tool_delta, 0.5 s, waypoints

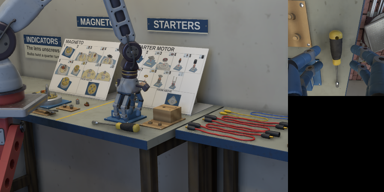R -79 507 1773, -8 100 5, -57 0 -82, 59, tips 19 -38 147, 18 37 147, -18 37 146, -18 -37 147. Base. Camera 573, -1 24 97, 100 4 0

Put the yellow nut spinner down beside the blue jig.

R494502436500500500501t500500500i500501500m500501500r500500500 B500500500
